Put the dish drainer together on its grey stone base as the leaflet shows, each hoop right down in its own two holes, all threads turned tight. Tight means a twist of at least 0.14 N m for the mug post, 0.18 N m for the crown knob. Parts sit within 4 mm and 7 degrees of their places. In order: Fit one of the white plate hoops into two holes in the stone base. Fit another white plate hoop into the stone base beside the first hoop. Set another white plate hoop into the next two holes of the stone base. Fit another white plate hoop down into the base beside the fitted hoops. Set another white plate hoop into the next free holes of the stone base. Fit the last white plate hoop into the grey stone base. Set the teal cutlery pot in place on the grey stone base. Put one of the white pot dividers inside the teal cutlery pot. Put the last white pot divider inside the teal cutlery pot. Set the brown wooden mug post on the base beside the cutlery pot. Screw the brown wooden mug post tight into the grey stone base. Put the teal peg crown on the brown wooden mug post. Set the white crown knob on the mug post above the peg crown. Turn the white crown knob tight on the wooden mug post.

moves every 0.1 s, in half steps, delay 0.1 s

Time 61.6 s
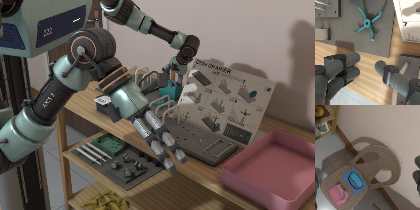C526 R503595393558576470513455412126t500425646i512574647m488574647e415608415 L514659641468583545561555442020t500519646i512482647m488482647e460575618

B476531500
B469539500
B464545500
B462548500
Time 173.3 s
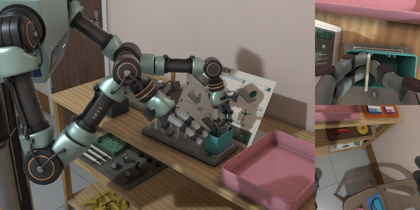C526 R518624459565576492543455422126t500425646i512574647m488574647e428638450 L566675568526595485436506424000t500509645i512493647m488493647e471611581

hold
L496500502502500500500
hold
hold
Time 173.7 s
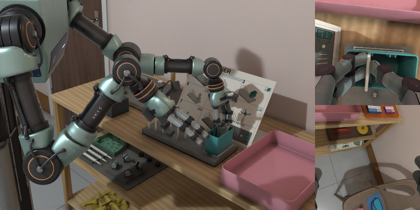C526 R518624459565576492543455422126t500425646i512574647m488574647e428638450 L566675568526596486436506424000t500509645i512493647m488493647e471611581

Lt500491496i500507497m500507497
Lt500497499i500503499m500503499
Lt500501500i500499500m500499500
Lt500502500i500498500m500498500
Lt500503500i500497500m500497500
Lt500504500i500496500m500496500
Lt500506500i500493500m500493500
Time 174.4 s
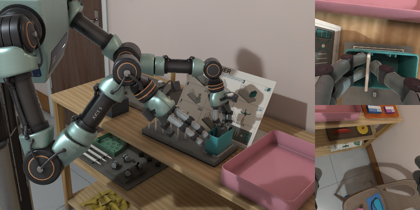C526 R518624459565576492543455422126t500425646i512574647m488574647e428638450 L565675568526596486436506424005t500512645i512490647m488490647e471611581

L498496500t500504500
Li500496500m500496500
hold
L496494502
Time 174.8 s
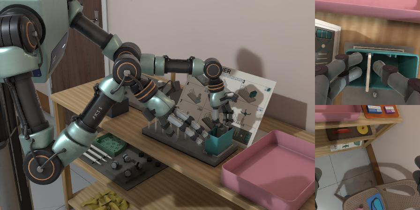C526 R518624459565576492543455422126t500425646i512574647m488574647e428638450 L565675568526596486436506424015t500516645i512484647m488484647e471611581

L489474505
L483452510498504500500t500504500i500497500m500497500
L479438524498514504500
L476440535497524506500
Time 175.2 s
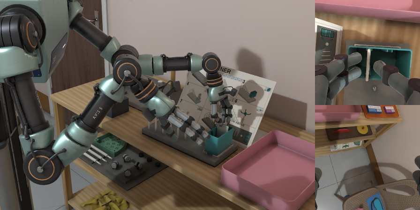C526 R518624459565576492543455422126t500425646i512574647m488574647e428638450 L563669569526595485434506425018t500518645i512483647m488483647e469613582

L476450548496530504500t500501500
L473466557494532501500
L472480567494532497500
L469492575495532493500
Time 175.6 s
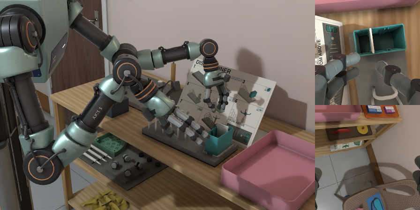C526 R518624459565576492543455422126t500425646i512574647m488574647e428638450 L558659580520595477419503441022t500520645i512481647m488481647e468615590

L467506581493532487500
L464516586494530483500
L458522588496528483500
L454524587498526482500
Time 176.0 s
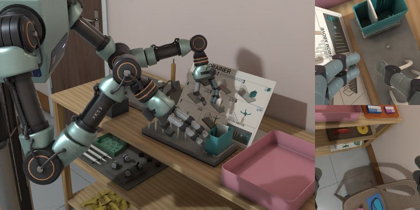C526 R518624459565576492543455422126t500425646i512574647m488574647e428638450 L552662597523592469408509461022t500520645i512481647m488481647e461619604

L450522587498526482500
L449520581498524484500
L454514565499520488500
L462508550499514492500
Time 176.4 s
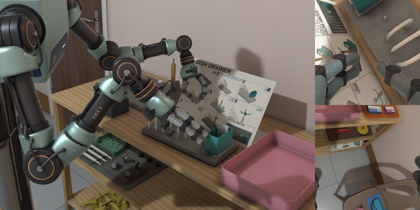C526 R518624459565576492543455422126t500425646i512574647m488574647e428638450 L541666615528589463405521478022t500520645i512481647m488481647e449623621

L479502526498508496500
L493500507
hold
hold
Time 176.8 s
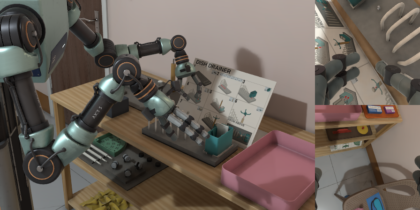C526 R518624459565576492543455422126t500425646i512574647m488574647e428638450 L538667620528588461404523483022t500520645i512481647m488481647e444622627

hold
hold
R498494500 L498494500
R498484498e502486502 L498484498e502486498
R498470498e500470500 L498468498e502470498
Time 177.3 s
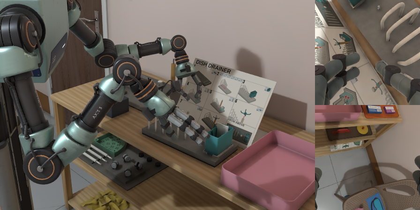C526 R518624459565576492543455422126t500425646i512574647m488574647e428638450 L538667620528588461404523483022t500520645i512481647m488481647e444622627

R496456498e502458500 L496454498e502458498
R496446500e508454501 L496444500e504454500
R498448500e508456501 L498448500e504454500
R498452500e506456501 L498452500e504456498
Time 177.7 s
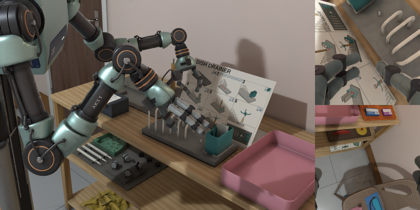C526 R518615459565576492543455422126t500425646i512574647m488574647e429630450 L538658620528588461404523483022t500520645i512481647m488481647e444615627

R498456500e502458502 L498456500e502458498
R498458498e500458502 L498456500e502458498
R498460498e500460502 L498458498e502458498
R496458498e500458500 L496456498e502458496
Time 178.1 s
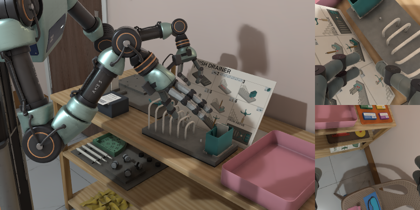C526 R519606459565576492543455422126t500425646i512574647m488574647e429621450 L538649620528588461404523483022t500520645i512481647m488481647e444605627

R496454500e502458502 L496454498e502456498
R498458500e500458502 L498458500e502458498
R498466500e494462503 L498466500e504460496
R498480498e490472503 L498480500e503470494
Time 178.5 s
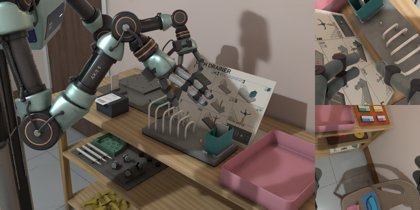C526 R518597459565576492543455422126t500425646i512574647m488574647e429612450 L538640620528588461404523483022t500520645i512481647m488481647e444596627

hold
hold
hold
hold
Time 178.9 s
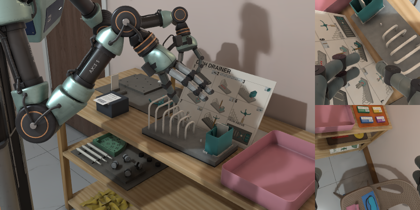C526 R518595459565576492543455422126t500425646i512574647m488574647e428608450 L538638620528588461404523483022t500520645i512481647m488481647e444593627

hold
B500505500
R496498500 B500517500
B499533499
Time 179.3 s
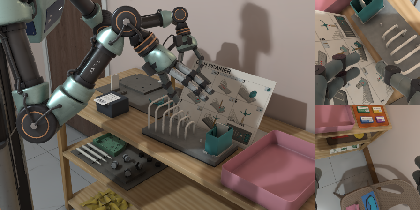C526 R519595459565576492543455422126t500425646i512574647m488574647e428608451 L538638620528588461404523483022t500520645i512481647m488481647e444593627

B499543499
B499544499
B499535500
B500517500
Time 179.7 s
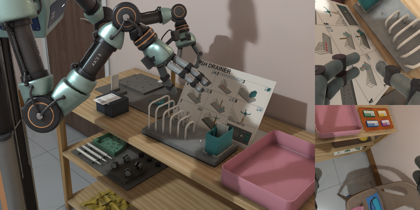C526 R517594476565576492543455422126t500425646i512574647m488574647e427609468 L537638637528588461404523483022t500520645i512481647m488481647e443592643

hold
hold
hold
hold
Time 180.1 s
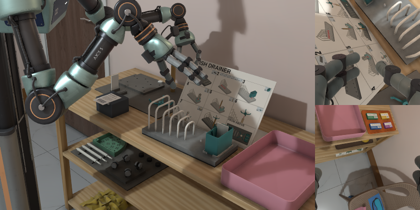C526 R518595480565576492543455422126t500425646i512574647m488574647e426608469 L538638640528588461404523483022t500520645i512481647m488481647e443593647

hold
hold
hold
hold
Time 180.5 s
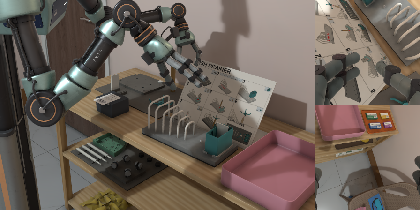C526 R517594480565576492543455422126t500425646i512574647m488574647e427608471 L537638641528588461404523483022t500520645i512481647m488481647e443593647

hold
L480498516504506500500
L458504548506512503500
L440510568506516505500
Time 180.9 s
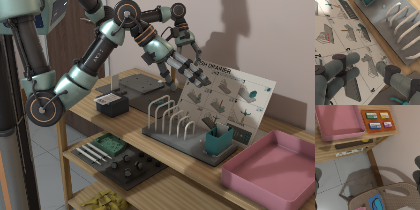C526 R518595479565576492543455422126t500425646i512574647m488574647e427608471 L536638642527588461404523485022t500520645i512481647m488481647e442592648

L431512575505520507500
L425516574505520507500
L424516566505518507500
L420516563507520507500
